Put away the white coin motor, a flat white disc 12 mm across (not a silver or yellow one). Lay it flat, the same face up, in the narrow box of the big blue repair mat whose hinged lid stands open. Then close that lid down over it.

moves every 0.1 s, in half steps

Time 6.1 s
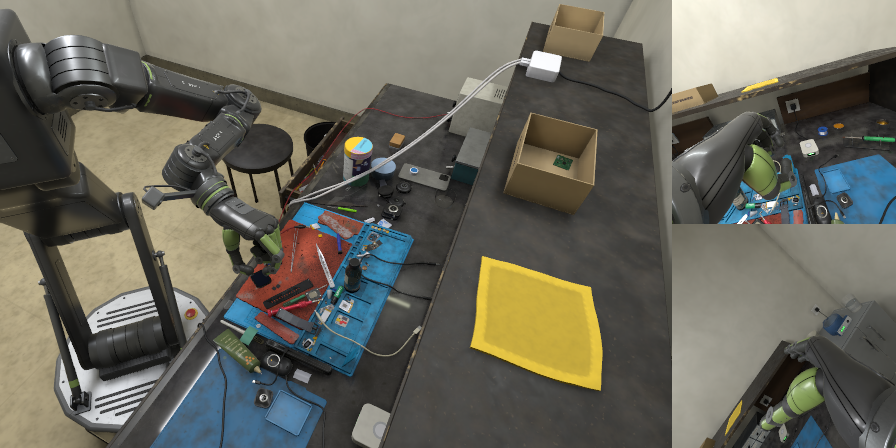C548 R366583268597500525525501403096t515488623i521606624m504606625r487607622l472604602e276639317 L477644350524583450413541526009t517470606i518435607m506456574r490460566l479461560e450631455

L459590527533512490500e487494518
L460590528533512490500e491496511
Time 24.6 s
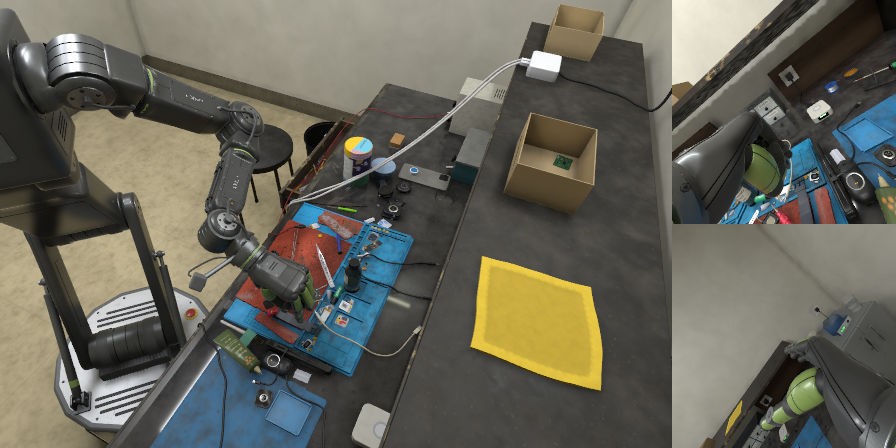C548 R366583268597500525525501403096t515488623i521606624m504606625r487607622l472604602e276639317 L491674350534592480416539538000t521456580i517452625m506456574r490460566l478461560e452636447

L480468508
L489480506
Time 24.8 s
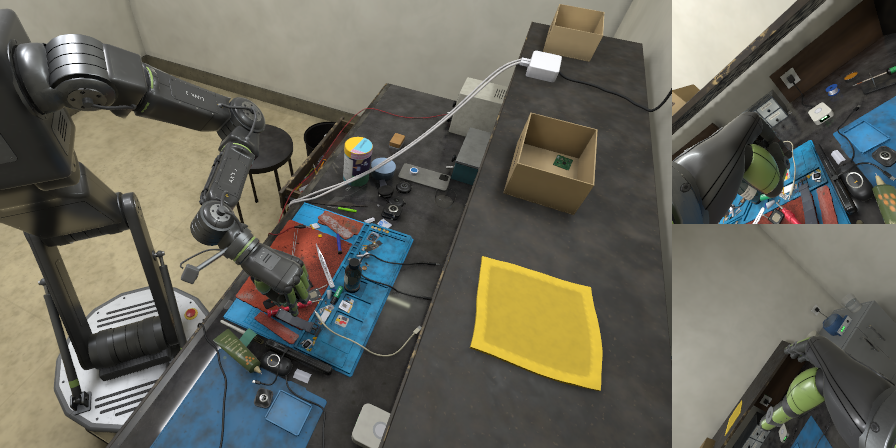C548 R366583267597500525525501403096t515488623i521606624m504606625r487607622l472604602e276639317 L489671351534592480416539538000t521456580i517452625m506456574r490460566l478461560e453635448

hold
hold
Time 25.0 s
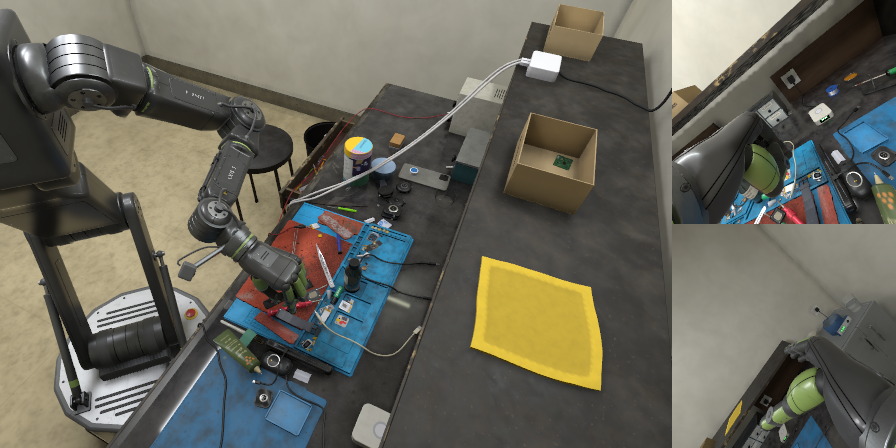C548 R366583267597500525525501403096t515488623i521606624m504606625r487607622l472604602e276639317 L489670351534592480416539538000t521456580i517452625m506456574r490460566l478461560e453634448

hold
Lt500499505i499494502m500500503
Lt498505525i499477504m500500516r500501509l500501503
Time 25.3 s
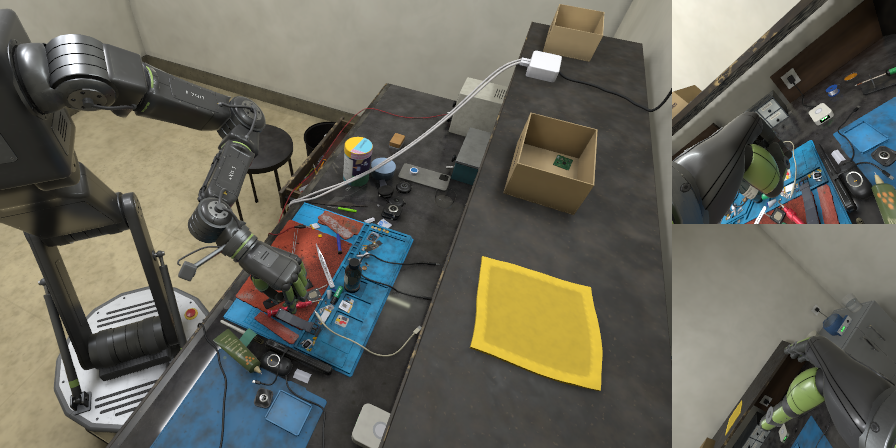C548 R366583268597500525525501403096t515488623i521606624m504606625r487607622l472604602e276639317 L489670351534592480416539538000t521456580i517452625m506456574r490460566l478461560e453634448

Lt496527541i500464503m498483538r499496532l501503520
Lt494551537i503457500m498450547r498464553l498482543
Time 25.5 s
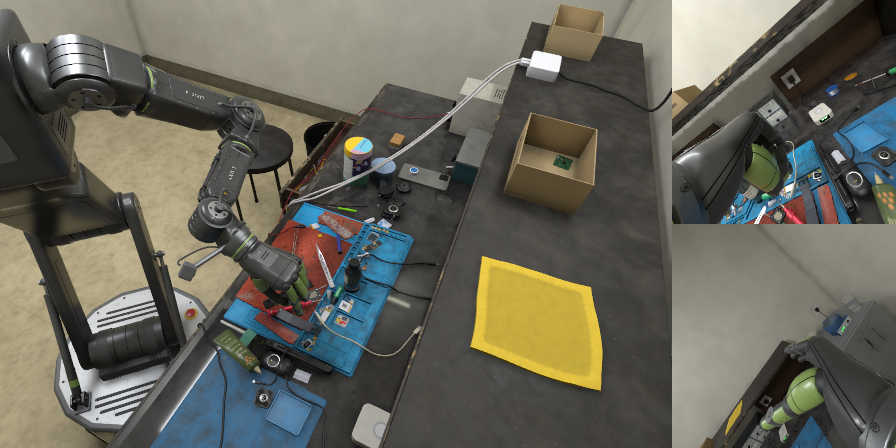C548 R366583268597500525525501403096t515488623i521606624m504606625r487607622l472604602e276639317 L489670351534592480416539538000t520457595i516439628m506457584r490461571l478462562e453634448

Lt496548520i504464496m498444534r499437545l494446543
Lt498532503i504479496m500459513r499438522l493434522
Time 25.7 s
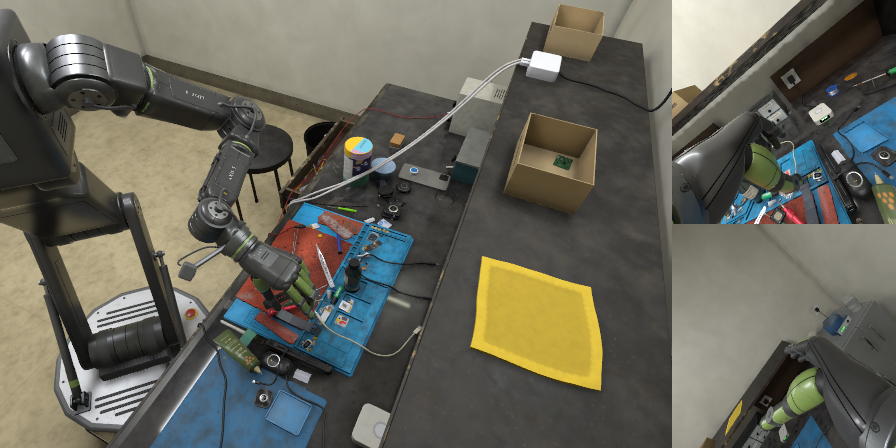C548 R366583268597500525525501403096t515488623i521606624m504606625r487607622l472604602e276639317 L489670351534592480416539538073t516499626i519404627m504416625r490431619l476446604e453634448

Lt500513497i503490497m501483500r498470504l497457502
Lt500506498m500490499r499488498l500485495
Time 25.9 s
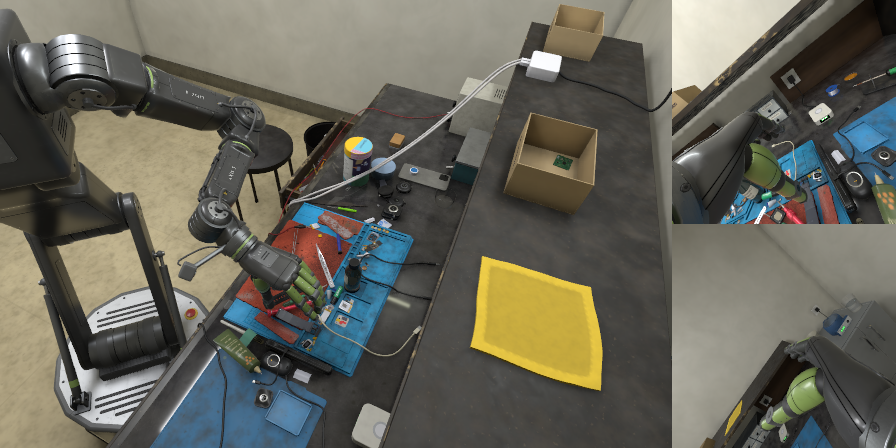C548 R366583268597500525525501403096t515488623i521606624m504606625r487607622l472604602e276639317 L489670351534592480416539538094t515510624i520400626m504401626r488398623l472403606e453634448

Lr499495499l500493496
Lm500495500
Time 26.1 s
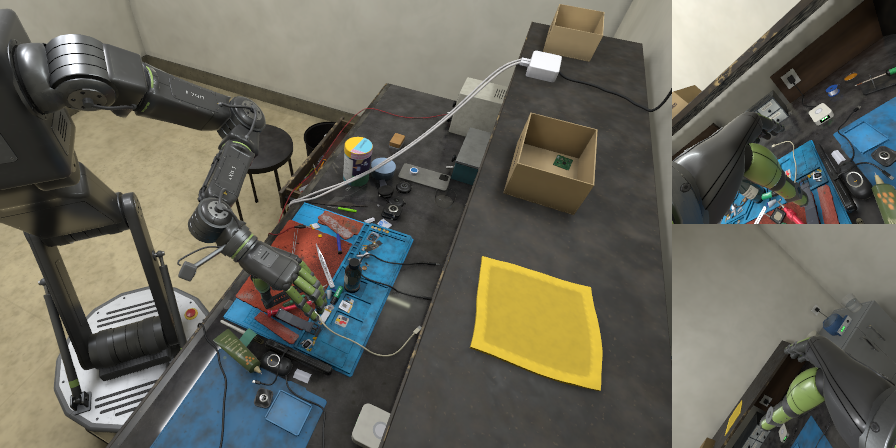C548 R366583268597500525525501403096t515488623i521606624m504606625r487607622l472604602e276639317 L489670351534592480416539538096t516512623i521399626m504397625r488397622l473403606e453634448

Ll499494497
Ll499495497
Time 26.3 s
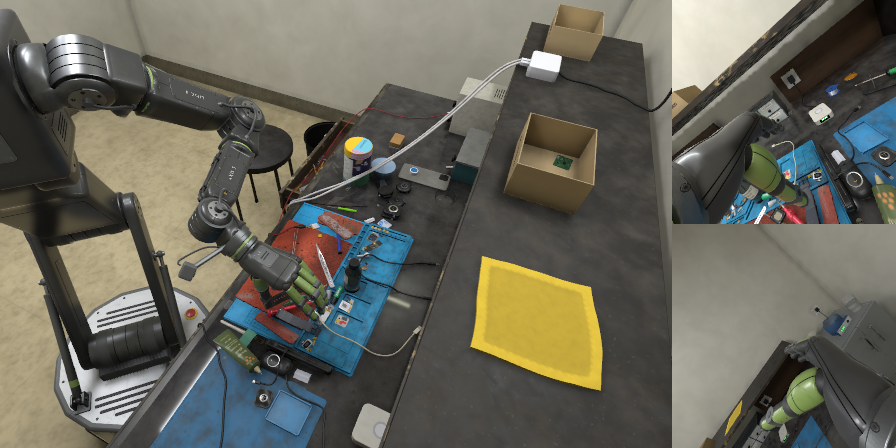C548 R366583268597500525525501403096t515488623i521606624m504606625r487607622l472604602e276639317 L489670351534592480416539538096t516512623i521398625m504394625r487393622l472399604e453634448

Li500496499
hold
